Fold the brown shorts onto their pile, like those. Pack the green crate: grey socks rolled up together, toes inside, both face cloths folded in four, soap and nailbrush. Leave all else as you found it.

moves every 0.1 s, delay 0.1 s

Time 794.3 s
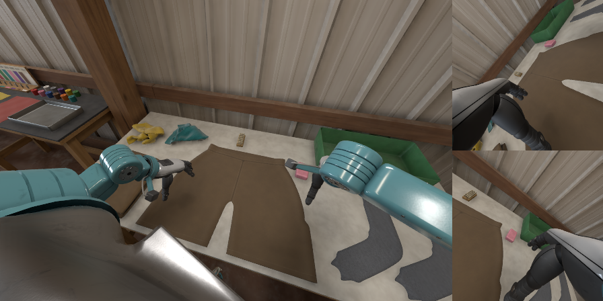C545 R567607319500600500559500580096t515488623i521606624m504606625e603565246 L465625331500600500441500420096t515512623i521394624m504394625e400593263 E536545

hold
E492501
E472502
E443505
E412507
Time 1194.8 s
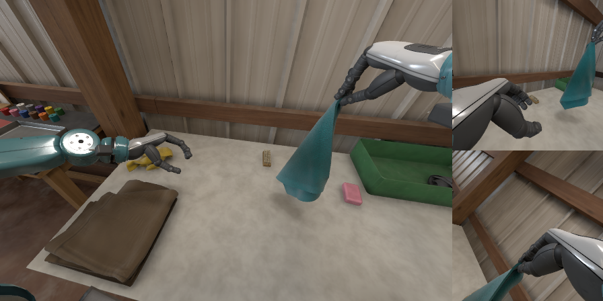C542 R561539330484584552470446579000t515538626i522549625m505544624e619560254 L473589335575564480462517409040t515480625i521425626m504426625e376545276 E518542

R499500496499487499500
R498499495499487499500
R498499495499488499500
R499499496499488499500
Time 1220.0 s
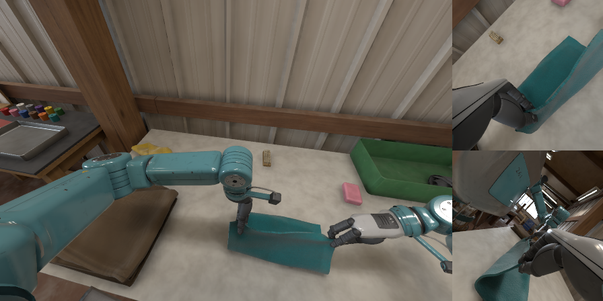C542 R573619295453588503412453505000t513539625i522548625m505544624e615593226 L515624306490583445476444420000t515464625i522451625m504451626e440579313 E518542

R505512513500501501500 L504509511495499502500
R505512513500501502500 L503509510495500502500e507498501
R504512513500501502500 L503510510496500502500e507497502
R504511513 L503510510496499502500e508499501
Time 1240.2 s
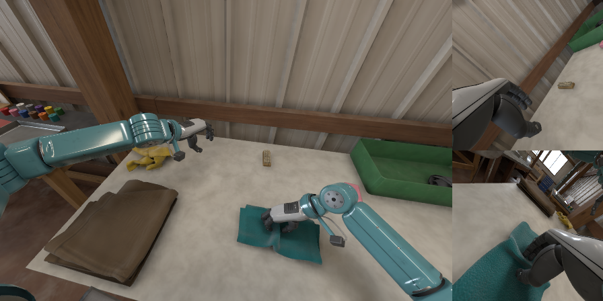C542 R545642312500600500403500524019t516534622i521565624m504570624e599597245 L485598366523593530443537427039t515480624i521426625m504426625e396561300 E518542

Rm500495499
Rt500503500i500496500m500497500
R501502500t500500501i500498500
Rt499498501i500499500m500499501
Rt499497501
Rt499497501i500500501
Rt499495502i500502501
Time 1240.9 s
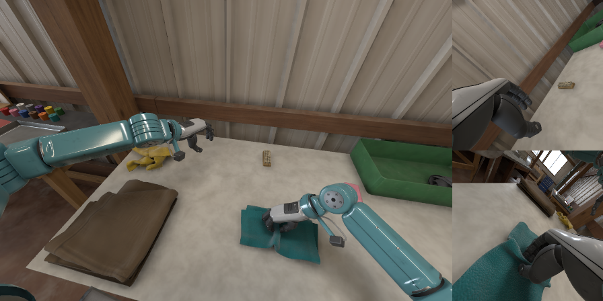C542 R545642312500600500403500524014t516535623i521562625m504567625e600598245 L485598366523593530443538427039t515480624i521426625m504426625e396561300 E518542

Rt499495502i500503501m500501501
Rt499493502m500498501
Rt500497501i500500501m500496501
R500502500t500505499i500497499m500498499
R501502499t501514496i500492498m500496498
R501502499t501517495i500490497m500496498
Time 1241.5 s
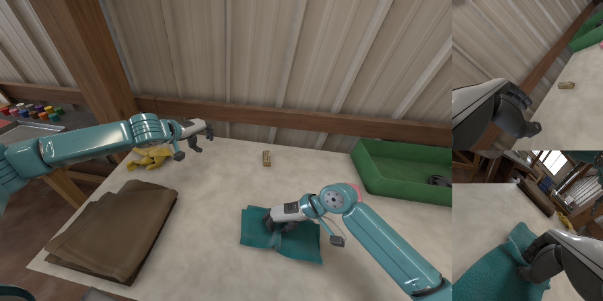C542 R545642312500600500403500524015t515533624i521561625m504565625e600598245 L485598366523593530443538427039t515480624i521426625m504426625e396561300 E518542

Rt502516495i500490497m500495499
R500501500t502514495
Rt502514495i499490497
Ri499489496m500495498
Rt502514495
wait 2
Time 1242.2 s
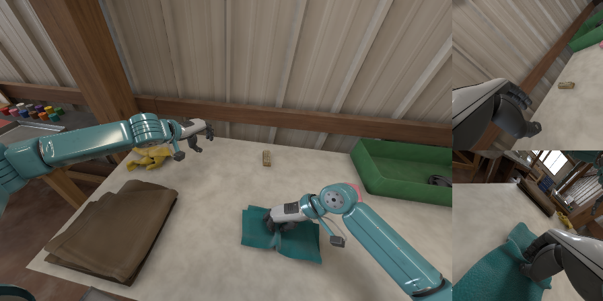C542 R545642311500600500403500524007t515539623i521560625m504563624e600598245 L485598366523593530443538427039t515480624i521426625m504426625e396561300 E518542

R500502500
hold
hold
R500501500
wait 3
R500499500
R500495500
R500489500
R500483501
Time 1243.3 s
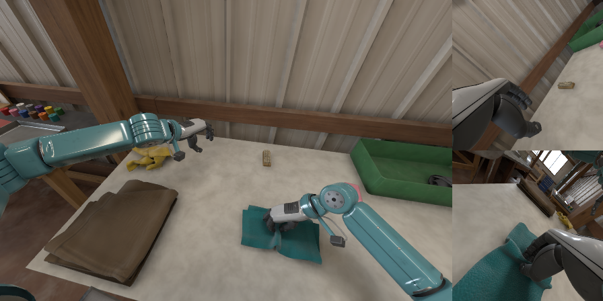C542 R545640311500600500403500524007t515539623i521560625m504562624e600597245 L485598366523593530443537427039t515480624i521426625m504426625e396561300 E518542

R500478501500501500500
R500475500
R500474500i499489496
R500474500
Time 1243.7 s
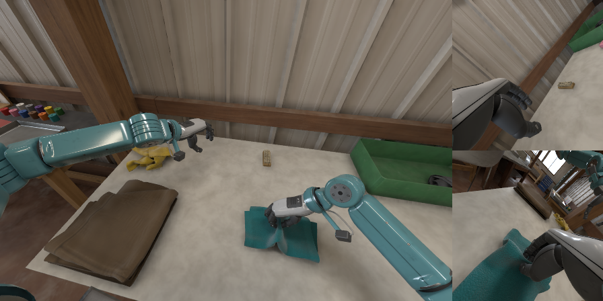C542 R545633311500600500403500525006t514540623i521560625m504562624e601595246 L485598366523593530443538427039t515480624i521426625m504426625e396561300 E518542

R500474501
R500475500
R500474500m500496499
R500474500
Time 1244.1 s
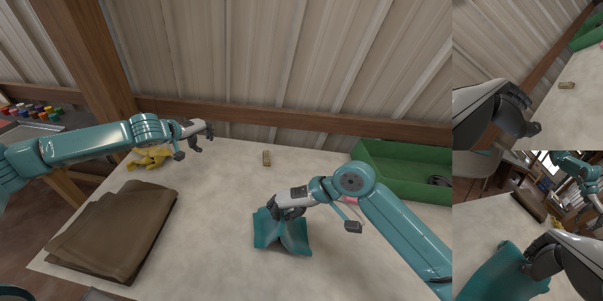C542 R545620311500600500403500525006t514540623i520560625m504562624e603591250 L485598366523593530443538427039t515480624i521426625m504426625e396561300 E518542

R500474500t503514495
R500475500i500488496
R500474500m500496498
R500475500
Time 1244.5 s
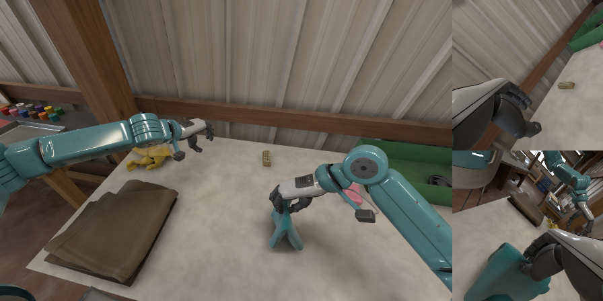C542 R545610311500600500403500525006t514540623i521560625m504562625e604587253 L485598366523593530443537427039t515480624i521426625m504426625e396561300 E518542

R500477501m500495498
R500480500
R500486500
R500491500
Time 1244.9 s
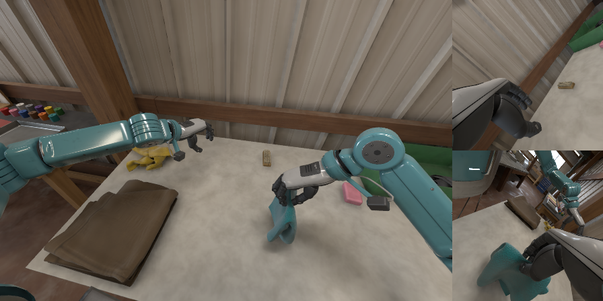C542 R545600311500600500403500525006t514540623i521560625m504562624e605583256 L485598366523593530443537427039t515480624i521426625m504426625e396561300 E518542

hold
hold
hold
hold
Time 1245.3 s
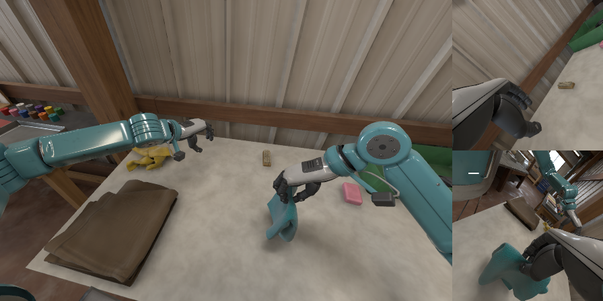C542 R545599311500600500403500525006t514540623i521560625m504562624e605583256 L485598366523593530443537427039t515480624i521426625m504426625e396561300 E518542

hold
hold
hold
hold
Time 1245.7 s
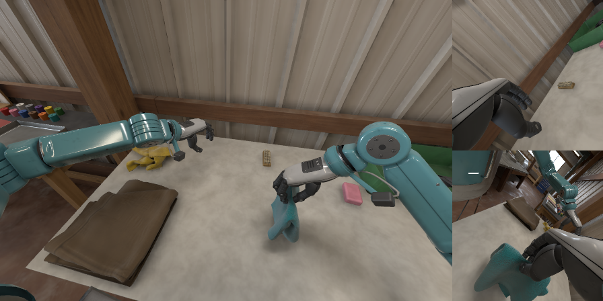C542 R545599311500600500403500525006t514540623i521560625m504562624e605583256 L485598366523593530443537427039t515480624i521426625m504426625e396561300 E518542

hold
hold
hold
hold
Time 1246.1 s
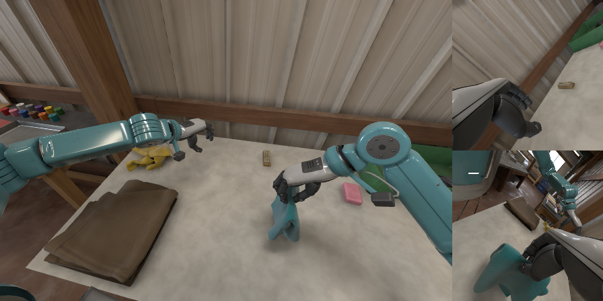C542 R545599311500600500403500525006t514540623i521560625m504562624e605583256 L485598366523593530443537427039t515480624i521426625m504426625e396561300 E518542

hold
hold
hold
hold
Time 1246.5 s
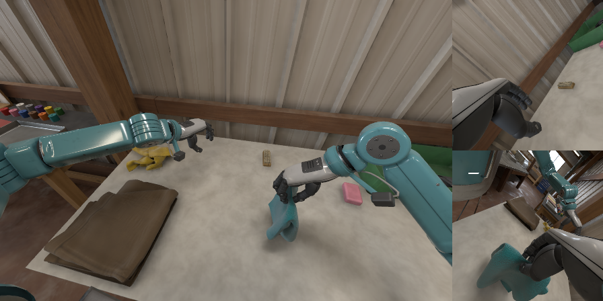C542 R545599311500600500403500525006t514540623i521560625m504562624e605583256 L485598366523593530443537427039t515480624i521426625m504426625e396561300 E518542

hold
hold
hold
hold
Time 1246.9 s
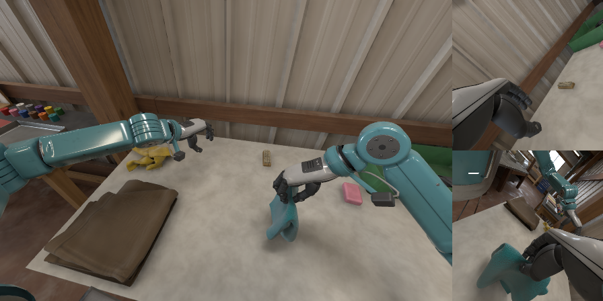C542 R545599311500600500403500525006t514540623i521560625m504562624e605583256 L485598366523593530443537427039t515480624i521426625m504426625e396561300 E518542

hold
hold
hold
hold
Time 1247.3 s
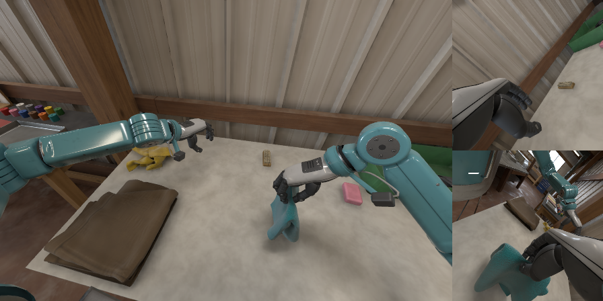C542 R545599311500600500403500525006t514540623i521560625m504562624e605583256 L485598366523593530443537427039t515480624i521426625m504426625e396561300 E518542

hold
hold
hold
hold
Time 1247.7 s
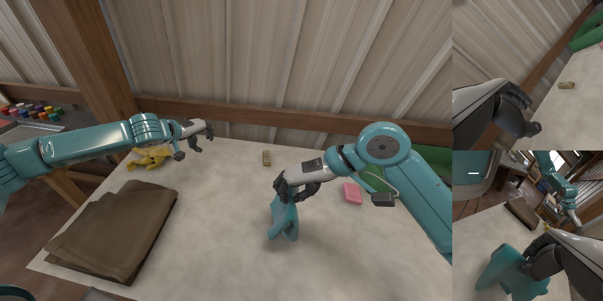C542 R545599311500600500403500525006t514540623i521560625m504562624e605583256 L485598366523593530443537427039t515480624i521426625m504426625e396561300 E518542

hold
hold
hold
hold
